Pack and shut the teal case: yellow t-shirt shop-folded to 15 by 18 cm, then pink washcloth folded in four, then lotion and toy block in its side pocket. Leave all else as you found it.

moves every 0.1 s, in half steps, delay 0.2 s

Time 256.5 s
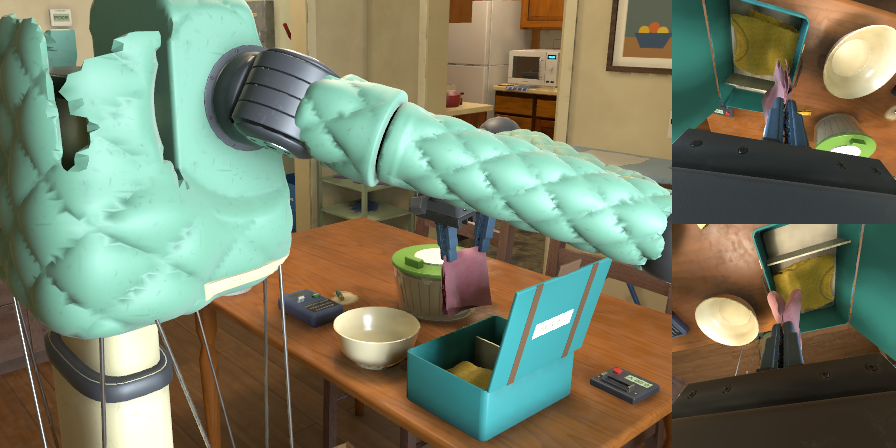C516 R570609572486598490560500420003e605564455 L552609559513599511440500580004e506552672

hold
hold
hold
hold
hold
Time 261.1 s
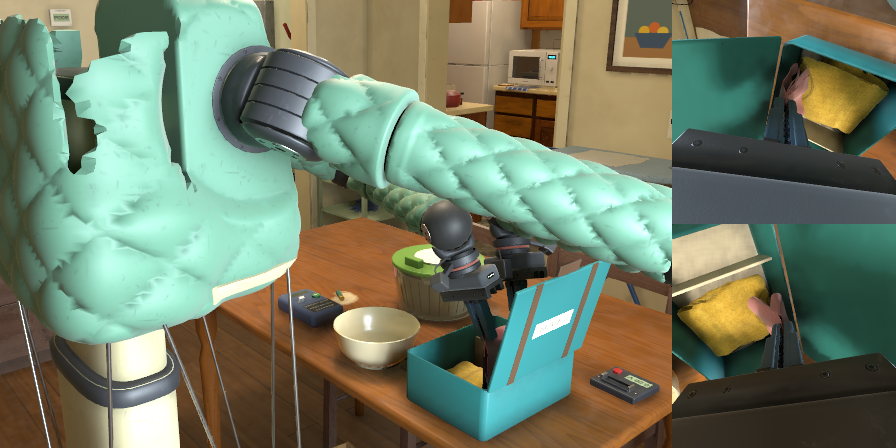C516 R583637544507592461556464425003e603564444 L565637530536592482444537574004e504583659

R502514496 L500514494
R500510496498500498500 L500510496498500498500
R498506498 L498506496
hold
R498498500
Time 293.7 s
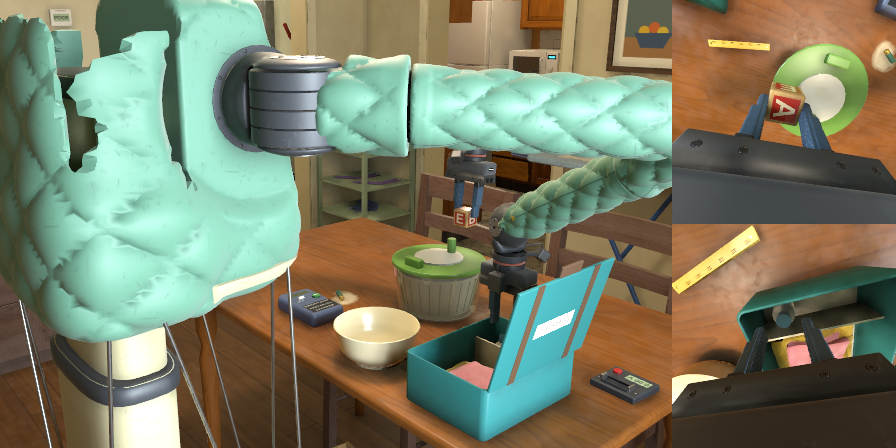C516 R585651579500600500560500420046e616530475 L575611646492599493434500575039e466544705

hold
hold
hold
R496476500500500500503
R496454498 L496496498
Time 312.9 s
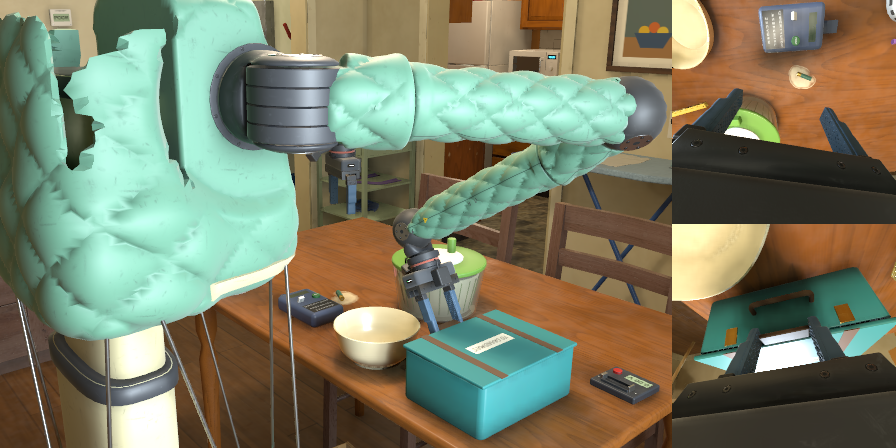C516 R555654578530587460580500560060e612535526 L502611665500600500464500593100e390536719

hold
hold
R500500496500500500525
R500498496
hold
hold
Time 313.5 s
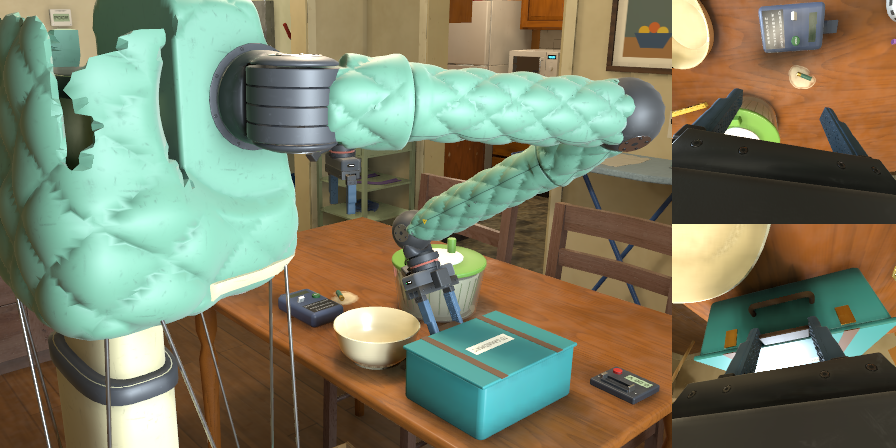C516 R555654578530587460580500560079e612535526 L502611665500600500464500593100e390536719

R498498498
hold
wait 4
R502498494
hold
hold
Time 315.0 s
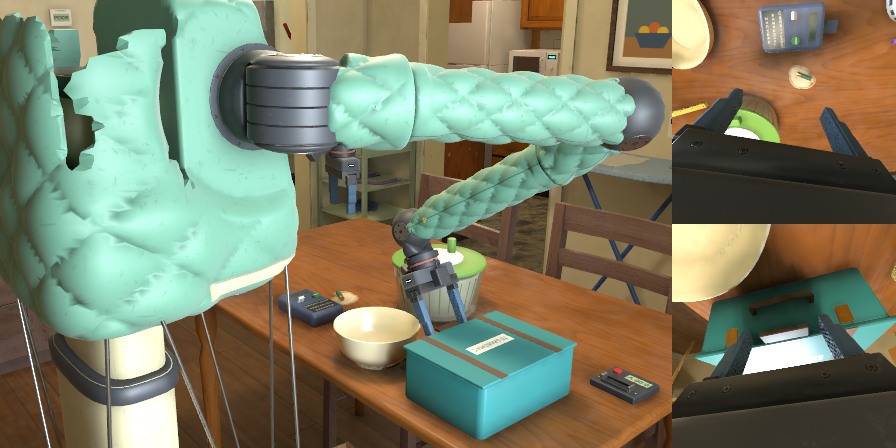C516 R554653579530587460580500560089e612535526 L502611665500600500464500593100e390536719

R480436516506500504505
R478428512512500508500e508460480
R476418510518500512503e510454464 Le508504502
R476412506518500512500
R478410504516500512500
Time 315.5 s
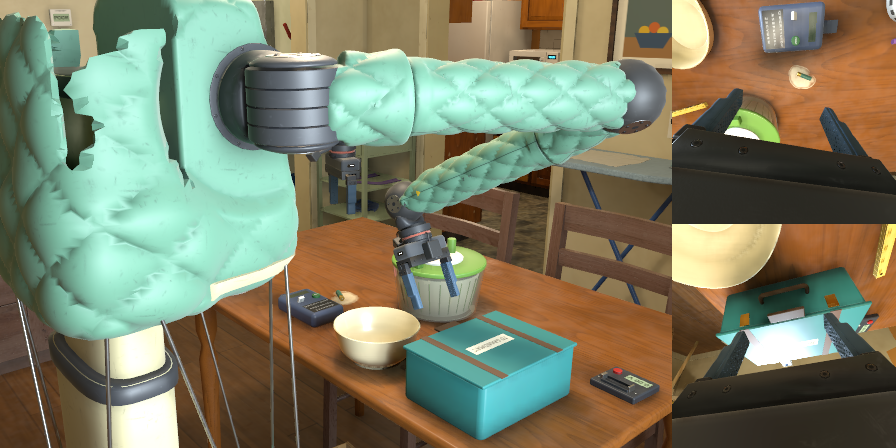C516 R549636584526590466580500560100e613524523 L502611665500600499464500593100e390536719

R482412502514500512500
R486414498514500512500e505458452
R488422498512500508500e504462458
R490432498510500506500e502470466
R492448496506500506500
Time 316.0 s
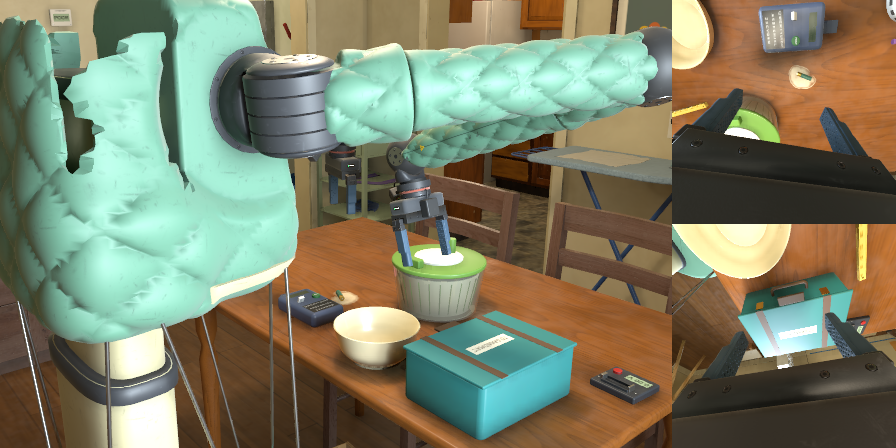C516 R544613585516596479580500560100e615512510 L502611665500600500464500593100e390535719

R496462496504500504500
R498480496
hold
hold
hold
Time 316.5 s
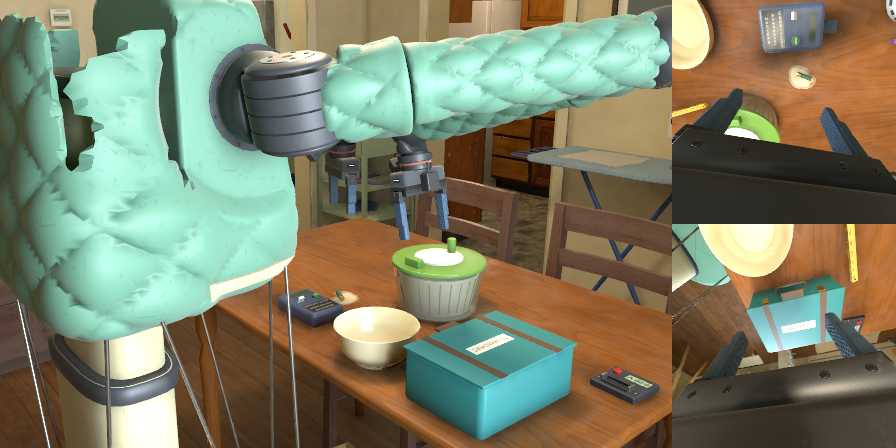C516 R543603585513598483580500560100e615509506 L502611665500600500464500593100e390536719

hold
hold
hold
hold
hold
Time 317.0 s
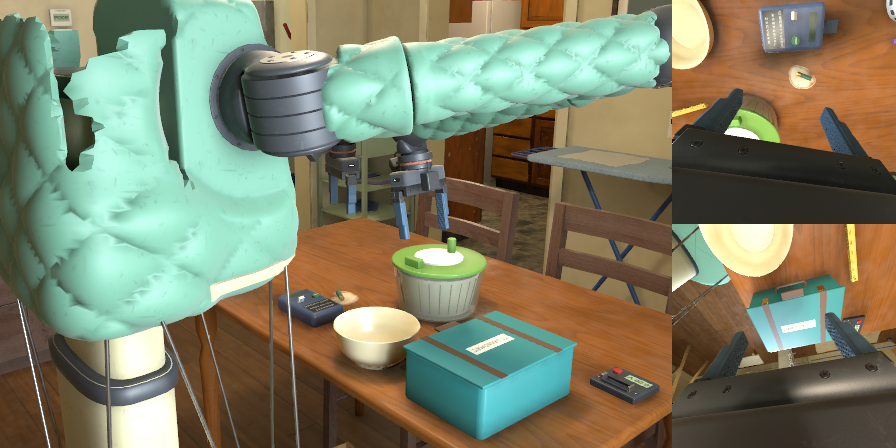C516 R543603585513598483580500560100e615509506 L502611665500600500464500593100e390535719

hold
hold
hold
hold
hold
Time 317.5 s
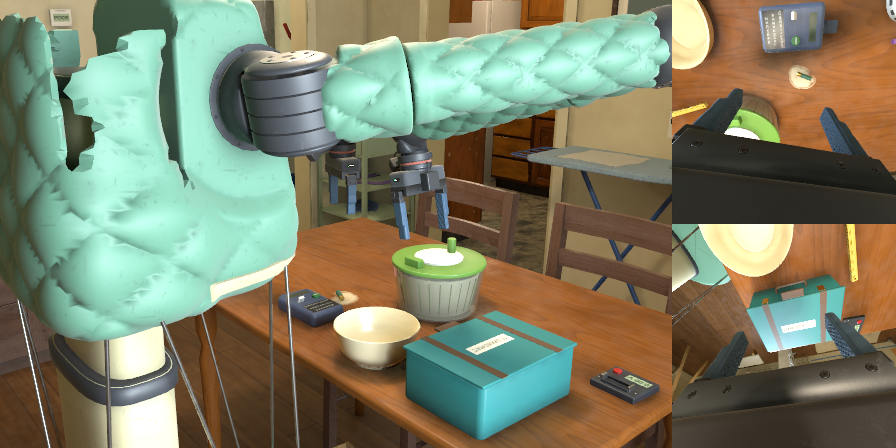C516 R543603585513598483580500560100e615509506 L502611665500600500464500593100e390535719

done
